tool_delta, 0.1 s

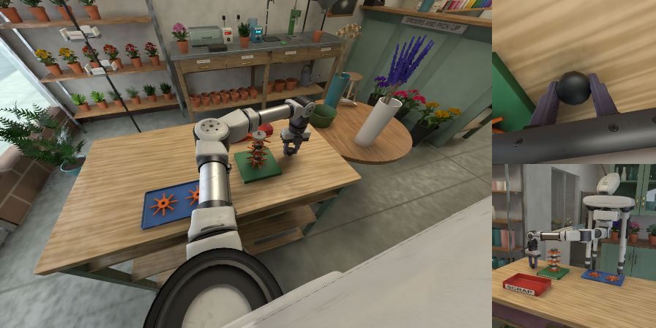R 205 528 547, -1 100 -1, 99 1 13, 39. Base. Camera 560, 0 75 66, 100 0 0

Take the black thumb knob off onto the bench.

R500500512500500500490
